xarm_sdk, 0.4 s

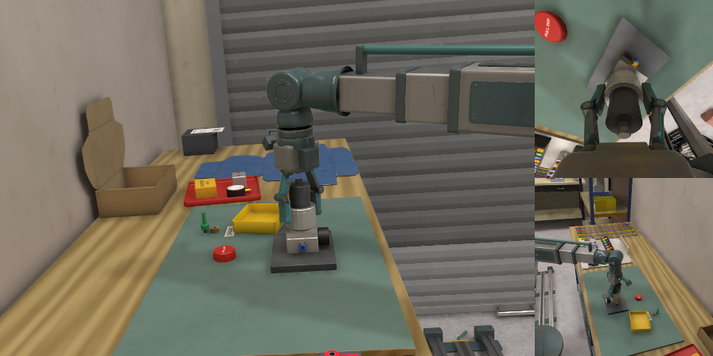R 579 -290 96, 0 0 -100, -80 -59 0, 56. Camera 557 742 447, 7 -96 -26, -100 -5 -8
arm.set_servo_cartesian([578.8, -290.5, 96.1, -180.0, 0.0, -53.6])
arm.set_gripper_position(495)

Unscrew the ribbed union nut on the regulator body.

arm.set_servo_cartesian([578.9, -290.4, 96.1, -180.0, 0.0, -46.1])
arm.set_gripper_position(628)
